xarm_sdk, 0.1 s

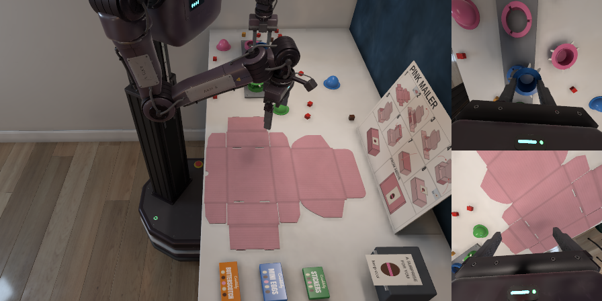R 375 2 984, 0 0 -100, 0 -100 0, 110. L 121 439 906, 0 0 -100, 90 44 0, 44. Base. Camera 630 -743 1698, -33 57 -75, 87 49 -1
right.set_servo_cartesian([375.4, 1.9, 983.8, 179.9, 0.1, 0.0])
right.set_gripper_position(850)
left.set_servo_cartesian([121.1, 438.5, 905.5, 179.9, -0.2, 115.8])
left.set_gripper_position(342)
base.move(0.0, 0.0, 0.0)

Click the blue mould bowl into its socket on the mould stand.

right.set_servo_cartesian([375.3, 2.2, 983.8, 179.9, 0.1, 0.0])
left.set_servo_cartesian([110.9, 415.4, 889.4, 180.3, 0.3, 110.5])
left.set_gripper_position(306)
base.move(0.0, -0.1, 0.0)
